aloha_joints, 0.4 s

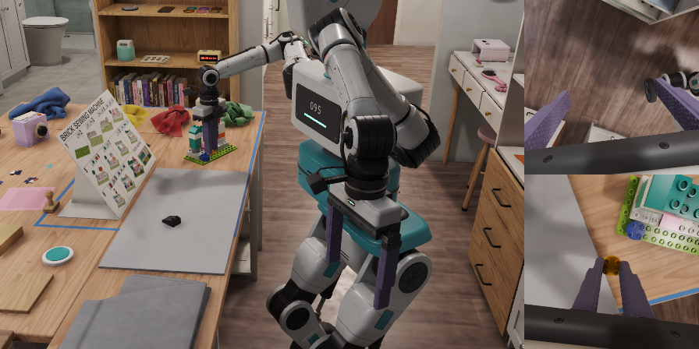R joints 78 119 -93 115 90 -75 54, 206 -562 80, 0 1 -100, -85 -52 0, 24. L joints 143 -10 118 103 40 71 110, 354 471 287, 0 0 -100, 0 -100 0, 128. Torso joints 303. Base. Camera 838 1064 861, -41 -79 -45, -89 45 1
[2.491, -0.179, 2.051, 1.791, 0.691, 1.243, 1.916, 1.00, 1.359, 2.083, -1.622, 2.006, 1.572, -1.313, 0.943, 0.19, 0.303, 0.000, 0.000, 0.000]

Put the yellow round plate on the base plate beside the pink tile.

[2.493, -0.181, 2.049, 1.787, 0.687, 1.249, 1.918, 1.00, 1.358, 2.125, -1.681, 1.774, 1.626, -1.266, 0.766, 0.00, 0.301, 0.000, 0.000, 0.000]
